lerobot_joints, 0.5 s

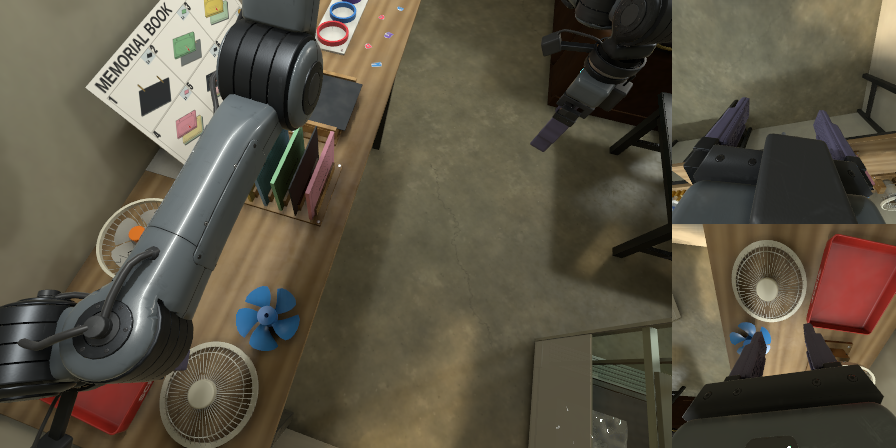R joints 12 28 67 60 61 -90 100, 156 -759 991, 1 -1 -100, -78 -63 0, 54. L joints 8 -7 -37 93 -3 -103 41, 391 -34 1019, 0 0 -100, 0 -100 0, 94. Torso joints 662. Base. Camera 350 -611 1490, -26 32 -91, 76 65 1
{"right_j1.pos": 11.6, "right_j2.pos": 28.4, "right_j3.pos": 67.1, "right_j4.pos": 60.0, "right_j5.pos": 61.3, "right_j6.pos": -90.0, "right_j7.pos": 99.6, "right_grip.pos": 57, "left_j1.pos": 7.6, "left_j2.pos": -6.7, "left_j3.pos": -37.1, "left_j4.pos": 93.0, "left_j5.pos": -3.2, "left_j6.pos": -103.2, "left_j7.pos": 40.7, "left_grip.pos": 100, "t1.pos": 661.7, "forward.pos": 0.0, "left.pos": 0.0, "turn_left.pos": 0.0}

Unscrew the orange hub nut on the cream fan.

{"right_j1.pos": -2.7, "right_j2.pos": 21.6, "right_j3.pos": 71.1, "right_j4.pos": 74.3, "right_j5.pos": 68.6, "right_j6.pos": -100.2, "right_j7.pos": 109.4, "right_grip.pos": 57, "left_j1.pos": 7.6, "left_j2.pos": -6.7, "left_j3.pos": -37.2, "left_j4.pos": 93.1, "left_j5.pos": -3.2, "left_j6.pos": -103.2, "left_j7.pos": 40.8, "left_grip.pos": 100, "t1.pos": 661.1, "forward.pos": -0.1, "left.pos": 0.0, "turn_left.pos": 0.0}
